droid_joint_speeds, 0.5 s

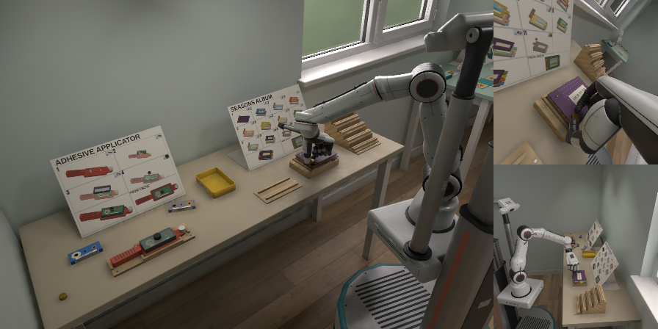R joints -50 13 110 -62 85 97, 469 282 58, 1 2 -100, 59 -81 -1, 6, tips 25 45 154, 25 83 157, 9 63 91, -14 58 81, -31 59 73. Torso joints 378. Base. Camera -716 944 924, 80 -25 -54, -32 -95 -4

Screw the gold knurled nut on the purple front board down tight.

[0.27, 0.58, -0.85, 0.22, 1.29, 0.70, 1.00, 0.000, 0.000, 0.000, 0.000, 0.000, 0.000, 0.000, 0.002, -0.003, 0.000, 0.006, -0.002, 0.000, 0.001, -0.002, 0.000, 0.000, 0.000, 0.000]
